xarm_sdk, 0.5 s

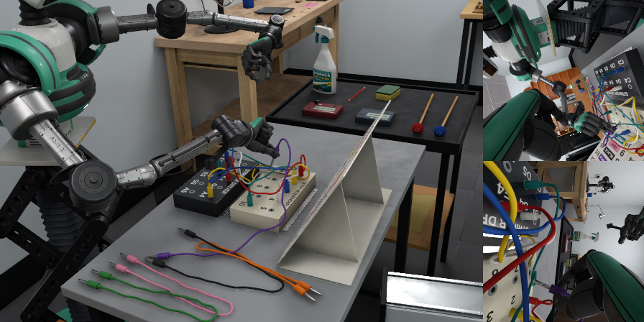R 589 -11 935, 74 23 -63, -24 97 7, 2, tips 16 35 124, 16 58 126, 7 45 62, -10 43 56, -22 41 51. L 562 202 1075, 26 -86 -43, 95 30 -1, 8, tips 15 -30 124, 15 -63 125, 6 -43 74, -10 -40 66, -22 -39 59. Base. Camera 580 -1249 1550, -6 89 -46, 100 3 -7
right.set_servo_cartesian([588.7, -11.2, 935.4, 173.8, 50.3, -170.8])
right.set_gripper_position(15)
right.move_thumb(15.8, 35.1, 124.2)
right.move_index(16.4, 58.3, 125.6)
right.move_middle(6.8, 45.3, 62.4)
right.move_ring(-10.0, 42.5, 55.8)
right.move_little(-21.9, 41.3, 51.1)
left.set_servo_cartesian([562.4, 202.2, 1074.5, -178.4, 64.5, 108.8])
left.set_gripper_position(74)
left.move_thumb(15.3, -29.9, 124.1)
left.move_index(15.2, -63.3, 125.4)
left.move_middle(6.3, -43.3, 74.1)
left.move_ring(-9.9, -40.4, 65.8)
left.move_little(-21.5, -38.8, 59.4)
base.move(0.0, 0.0, 0.0)

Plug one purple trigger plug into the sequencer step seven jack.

right.set_servo_cartesian([592.2, -8.8, 909.5, 176.8, 53.8, -168.4])
right.set_gripper_position(0)
right.move_thumb(16.9, 49.3, 119.5)
right.move_index(18.6, 43.0, 120.1)
right.move_middle(6.7, 44.9, 62.6)
right.move_ring(-10.6, 42.1, 56.4)
right.move_little(-21.3, 40.9, 51.4)
left.set_servo_cartesian([562.5, 202.2, 1074.4, -178.4, 64.4, 108.8])
left.set_gripper_position(75)
left.move_thumb(15.1, -29.4, 124.5)
left.move_index(15.2, -63.1, 125.9)
left.move_middle(6.2, -43.4, 74.0)
left.move_ring(-9.9, -40.3, 65.2)
left.move_little(-21.0, -39.5, 58.8)
base.move(0.1, 0.0, 0.0)
